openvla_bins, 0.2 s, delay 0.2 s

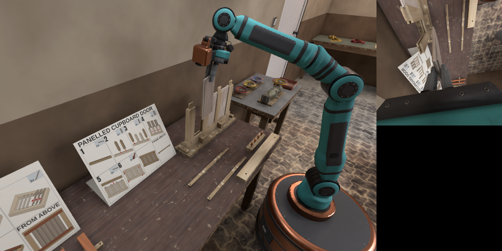R 90 -202 857, -20 89 41, 79 39 -48, 11. Base. Camera 774, 3 -82 -58

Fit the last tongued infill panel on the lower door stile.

120 116 137 128 128 128 0 128 128 128
